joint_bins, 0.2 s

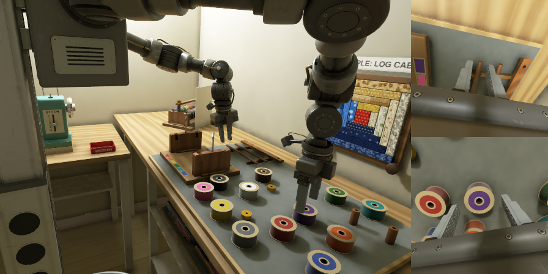R joints 90 51 -125 92 -55 -1 -156, 487 -438 871, 0 0 -100, 96 27 0, 76. L joints 70 6 -85 60 -74 -26 45, 605 69 865, 17 -2 -98, 98 -7 17, 26. Torso joints 828. Base. Camera -32 -771 1206, 51 80 -31, 85 -52 4

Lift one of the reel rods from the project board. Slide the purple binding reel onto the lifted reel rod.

117 124 128 118 137 127 124 177 124 124 124 115 138 128 118 59 128 128 128 128
